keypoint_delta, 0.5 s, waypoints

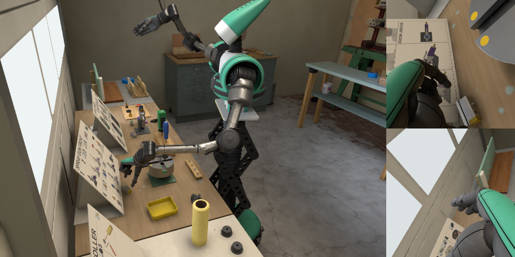R -302 199 1586, -72 51 -47, -48 11 87, 96, tips 15 -12 123, 21 106 124, 4 106 125, -13 107 122, -28 104 102. L -271 774 1004, -30 93 -22, 58 -1 -82, 43, tips 15 -7 124, 15 -87 125, 7 -44 74, -10 -40 66, -22 -39 60. Base. Camera 832, 1 45 89, 100 -3 0

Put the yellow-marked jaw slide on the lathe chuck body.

R500500500 L489540489505499496498499502t500500501i500500500m500500500r500500500l500500499 B500500500
